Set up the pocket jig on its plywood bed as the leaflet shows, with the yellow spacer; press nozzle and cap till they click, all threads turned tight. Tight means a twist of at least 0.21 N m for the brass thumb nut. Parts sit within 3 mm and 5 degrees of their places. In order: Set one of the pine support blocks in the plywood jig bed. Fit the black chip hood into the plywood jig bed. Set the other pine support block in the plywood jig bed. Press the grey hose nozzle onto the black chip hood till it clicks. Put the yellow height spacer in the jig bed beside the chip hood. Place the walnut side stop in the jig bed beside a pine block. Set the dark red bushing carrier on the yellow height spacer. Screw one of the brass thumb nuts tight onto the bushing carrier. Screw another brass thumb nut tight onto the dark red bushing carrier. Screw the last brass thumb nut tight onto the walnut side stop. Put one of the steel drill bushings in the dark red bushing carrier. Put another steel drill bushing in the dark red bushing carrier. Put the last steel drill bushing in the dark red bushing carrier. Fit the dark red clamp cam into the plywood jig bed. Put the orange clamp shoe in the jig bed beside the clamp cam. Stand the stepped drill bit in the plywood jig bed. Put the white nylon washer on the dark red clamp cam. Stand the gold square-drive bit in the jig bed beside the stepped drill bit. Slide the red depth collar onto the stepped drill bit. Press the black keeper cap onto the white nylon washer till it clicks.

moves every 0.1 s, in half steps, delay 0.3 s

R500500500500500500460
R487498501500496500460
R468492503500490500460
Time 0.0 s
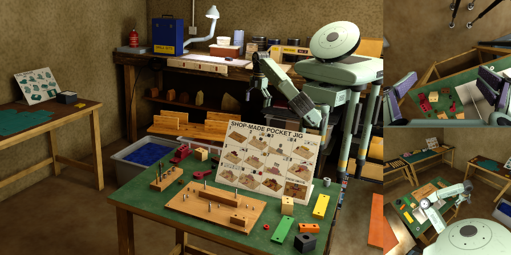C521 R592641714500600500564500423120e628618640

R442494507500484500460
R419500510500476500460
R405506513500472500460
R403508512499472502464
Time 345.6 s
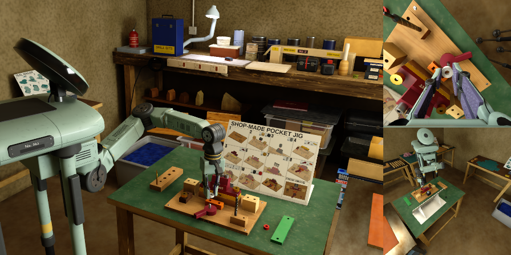C521 R523686559500600500404500472023e454629617

hold
hold
hold
R501504498
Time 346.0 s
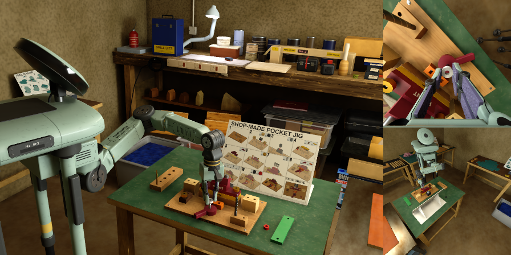C521 R523690557500600500404500472023e454630617

R501508498
R501508498
R501504498
R499504497
hold
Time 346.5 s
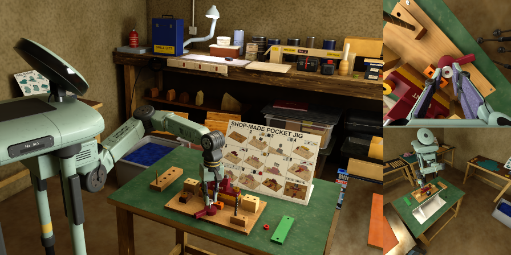C521 R523691557500600500404500472023e455630617

R500502500
R500502500
R500506500
R500508500
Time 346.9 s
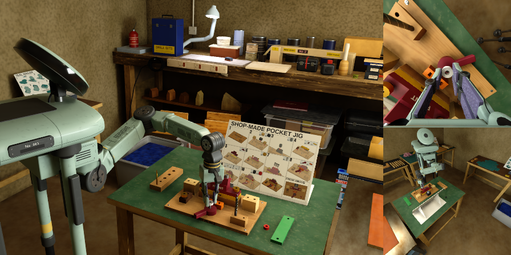C521 R523691557500600500404500472023e455631617

R500510500
R500514500
R500516500
R500516500
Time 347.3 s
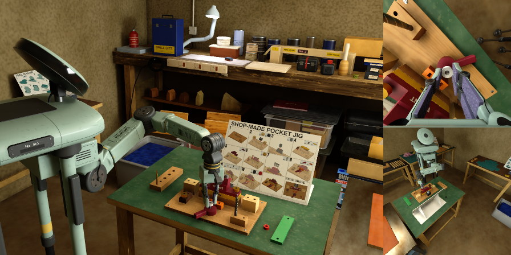C521 R523692557500600500404500472023e455631617

R500512500
R500508500
hold
hold
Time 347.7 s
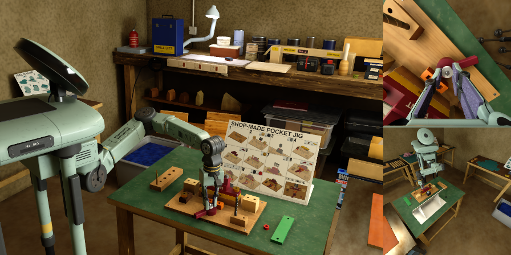C521 R523696557500600500404500472023e455633617

R500502500502500501510
R500502500502500501509
hold
hold
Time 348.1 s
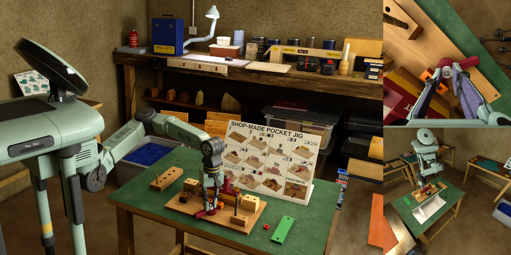C521 R523696557500600501404500472024e456633617

R500486500
R500462500
R485444513500498500490
R459442534500494500500
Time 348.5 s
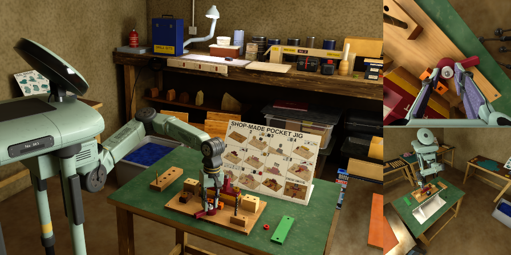C521 R523694557500600501404500472032e456632617

R436454555498490499500
R423470566499488502500
R416480572499488502500
R416484570500490500500
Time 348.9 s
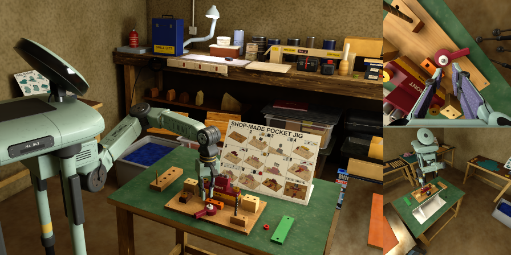C521 R513683565500600500406501467022e445627621

R416484572500490500500
R416484570499490502500
R414484571501488503500
R414484571501490503500
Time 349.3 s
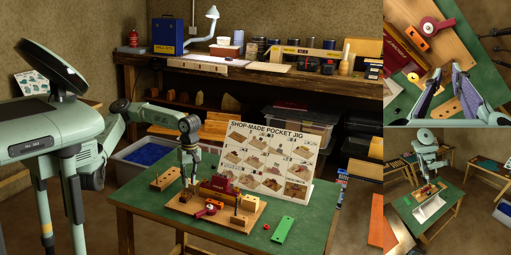C521 R495680580501600500409501459022e422627629

R416484570499490502500
R419486569499490502500
R433496558499490502500
R455514537
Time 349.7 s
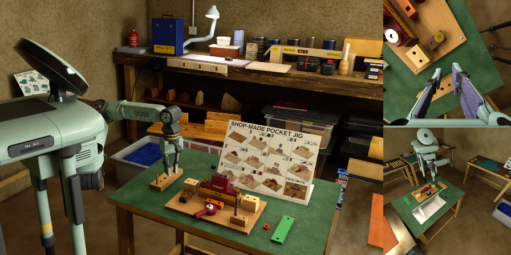C521 R478676594501600500412501453022e397630631

R475522522501496503500
hold
hold
R500500500
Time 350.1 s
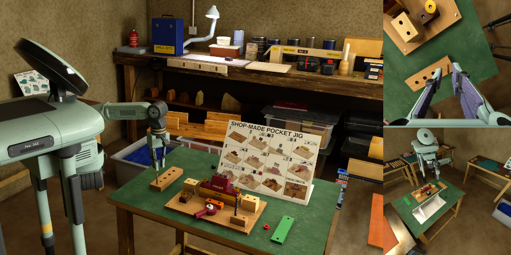C521 R468678603500600500414500449022e383635629

hold
hold
R497516501
R497532501
R497540501
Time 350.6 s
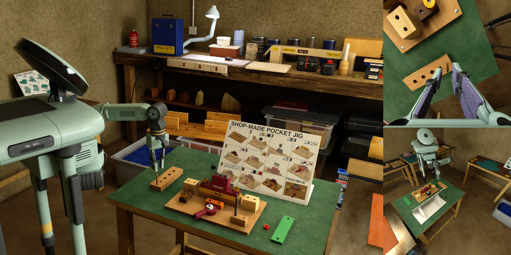C521 R468678603500600500414500448022e383635629

R499540502
R500532500
R500524500
R500512500
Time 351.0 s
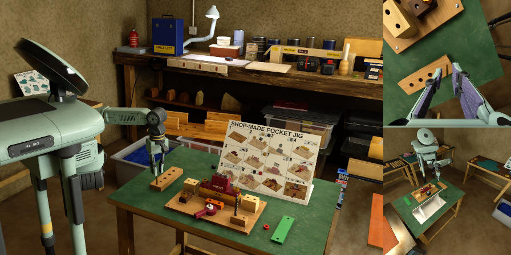C521 R467686603500600500414500449022e382639630

hold
hold
R500500500501500498478
hold
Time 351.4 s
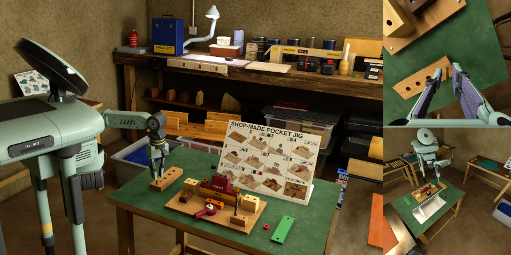C521 R467689603500600500414500448022e382640630

hold
hold
hold
hold
hold
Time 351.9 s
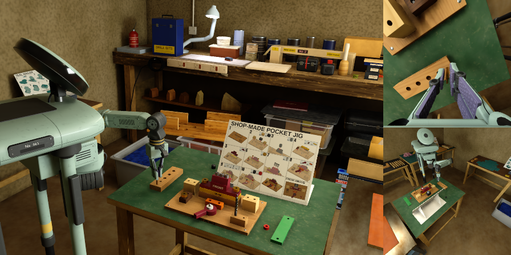C521 R467689603501600500414501448006e382640630

hold
R500496500
R500484500
R500472500
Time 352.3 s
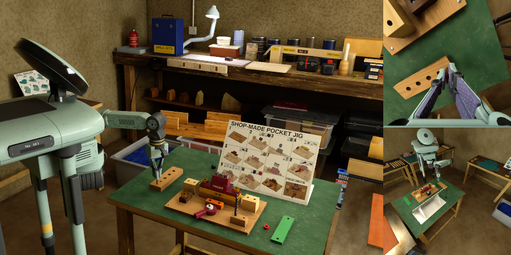C521 R467689603501600500414501448005e382640630

R500466500
R500458500
R500438500
R500416500
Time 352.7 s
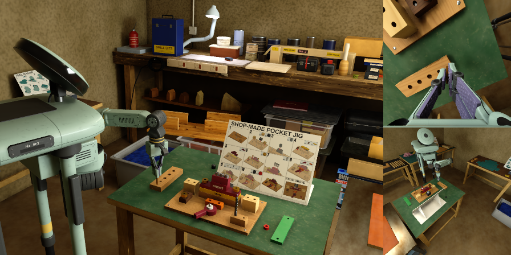C521 R467685603501600500414501448005e382638630

R501402498
R507398494
R523404482
R542416468
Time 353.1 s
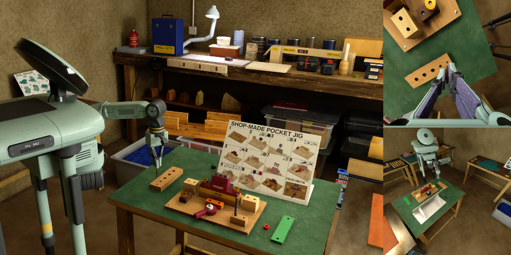C521 R467667603501600500414501448005e383630628

R562440453
R574470441
R581490435e597474493
R585496432e607490495
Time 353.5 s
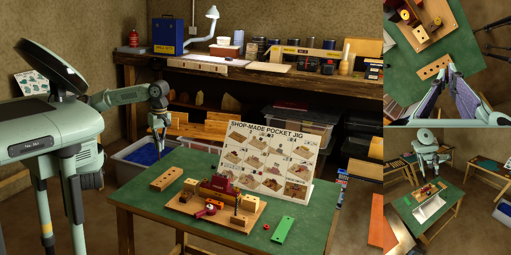C521 R475649597500600500414500448005e395618625

R586500435e605494490
R586502433e613506487
R584502434e607506480
R584502434e599500469
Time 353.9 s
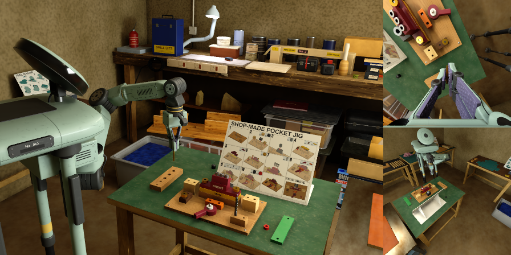C521 R493648583500600500414500449005e417614623

R584500434e606510464
R584502434e601514459
R586502433
R586500435
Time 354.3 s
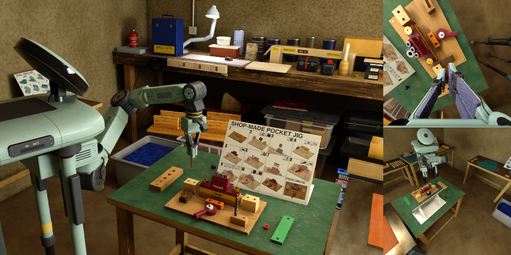C521 R511648568500600501414500449005e441615616

R584500434
R583502436
R585504437
R586508435
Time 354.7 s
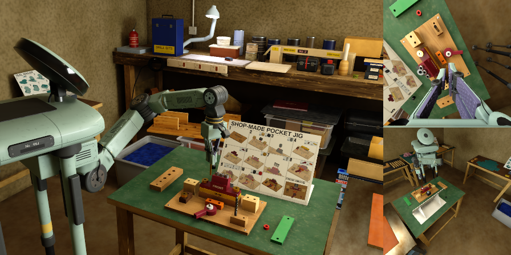C521 R530648554499600500414500448005e460615603

R579524439
R569546447
R551574464
R531594479
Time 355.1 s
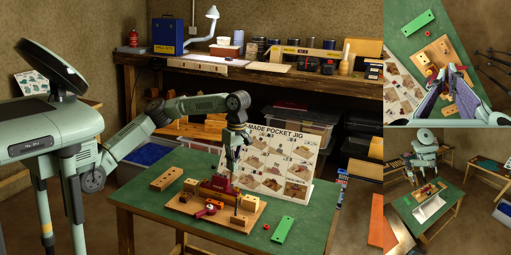C521 R547650540499600500414500448005e476617586

R514594493498498499500
R502582501
R497562503500500500500
R497540503
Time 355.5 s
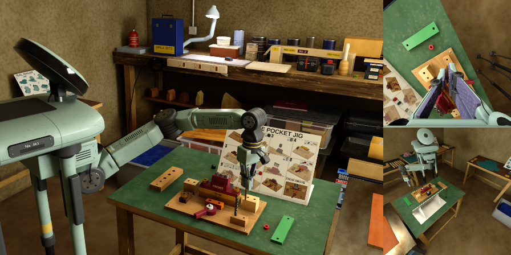C521 R555666534500600501414500448005e482625583

R497520501
hold
hold
hold
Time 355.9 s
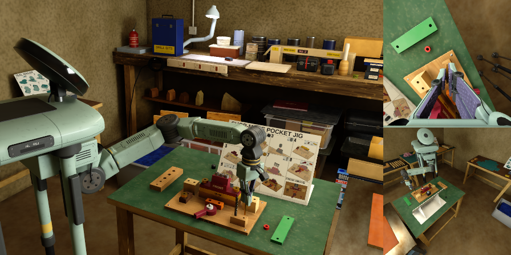C521 R555677535500600500415500448005e482629586

R499504502
R497506503
R497506501
R499504502
R500504500499500502500
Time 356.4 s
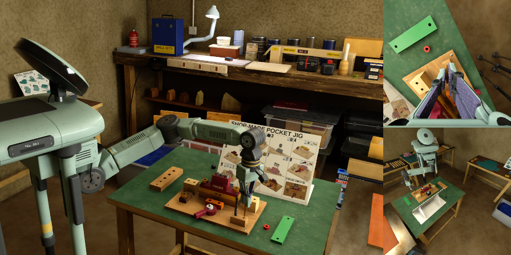C521 R554678535500600500415500448005e482630587

hold
R500502500
R499504502
R499506502
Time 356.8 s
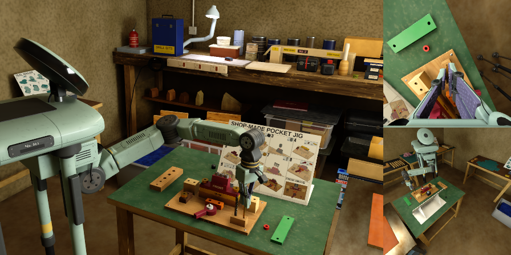C521 R554679535499600500415499448005e482630587

R500506500
R500506500
R500508500
hold
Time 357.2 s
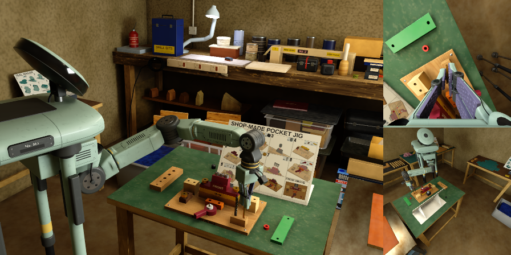C521 R554680535499600500415499448005e482631587

hold
hold
R500512500
R500524500
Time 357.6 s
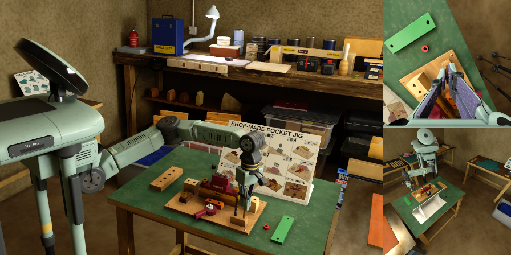C521 R554681535499600500415499448005e482631588

R500530500
R500526500
R500516500
hold
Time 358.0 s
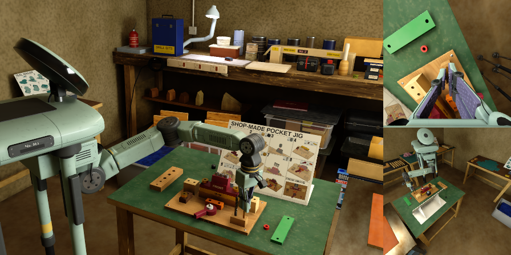C521 R554686535499600500415499448005e482633588

hold
R500500500500500500510
R500500500500500500509
hold
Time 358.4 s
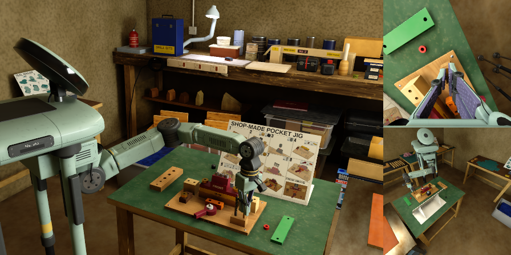C521 R554687535499600500415499448005e482634589

hold
R500486500
R500464500
R501436498
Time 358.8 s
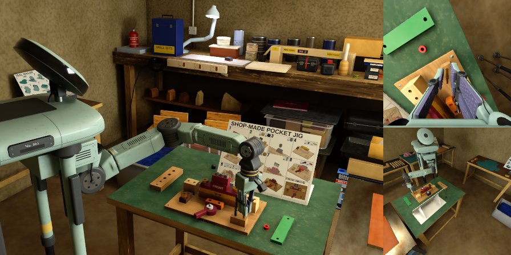C521 R554687535499600500415499448015e482634589

R501414498
R517430501500502500518
R546474501500504500500
R571524498500508500500
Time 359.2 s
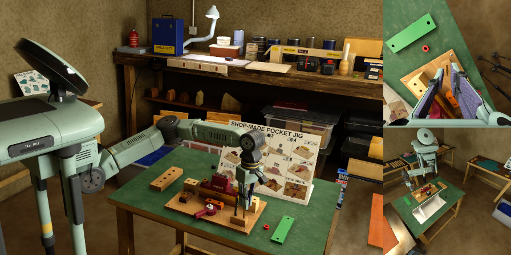C521 R554675535499600500415499448015e482628586

R580558498501510498500
R570578500501510498500
R555592500501510498500
R537592501501510498500
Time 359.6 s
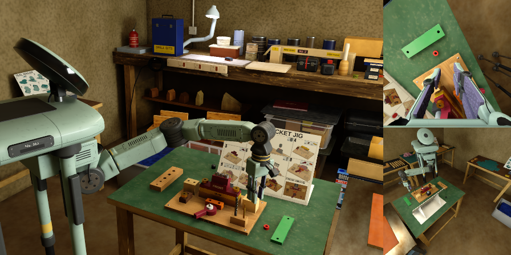C521 R569678535499600500412499453033e488632575

R518574499
R506548501501504498500
R502520501
hold
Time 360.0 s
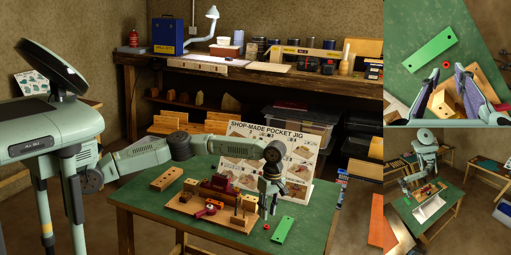C521 R575694535499600500409499458033e492642569

hold
hold
R499520502
R498536504501498498500
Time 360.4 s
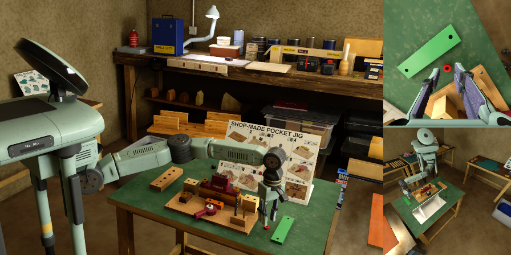C521 R575696535500600500409500459033e493643570

R499538502
R500528500
R500516500
hold
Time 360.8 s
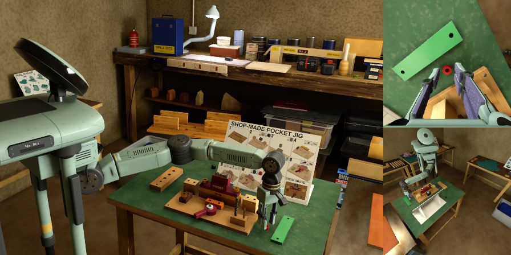C521 R575702535500600500409501458033e492645572

hold
R500500500500500500467
hold
hold
hold
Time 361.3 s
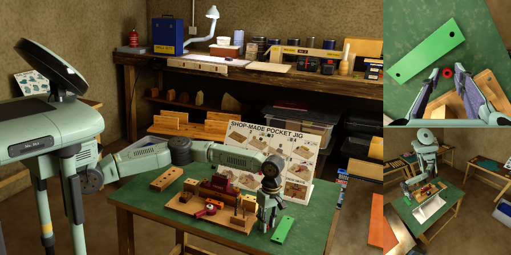C521 R575704535501600500409501458033e493646572

hold
hold
hold
hold
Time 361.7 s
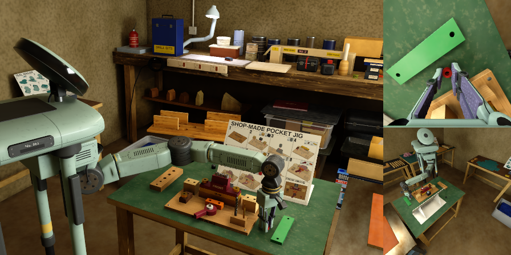C521 R575704535501600500409501458019e493646572

R500496500
R500478500500504500500
R500454500500508500500
R500428500500512500500
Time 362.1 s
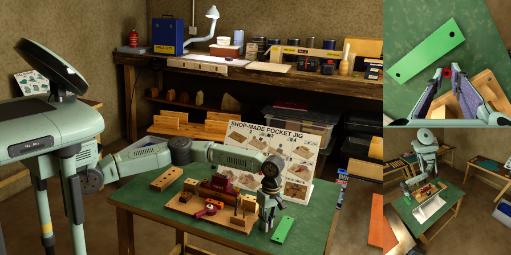C521 R575704535500600500409501458018e493646572

R497412501500516500500
R490404502499520502500
R480406506499520502500
R459418513502520501500
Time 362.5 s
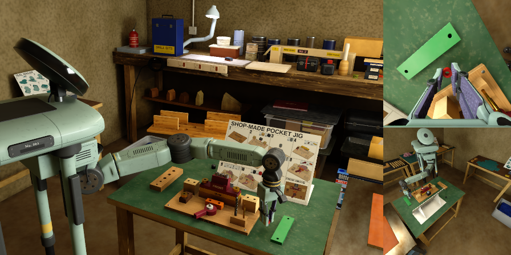C521 R575690535501600500406501466018e492640570

R439430519502520501500
R423450525499520502500
R415466528499520502500
R415478528499518502500
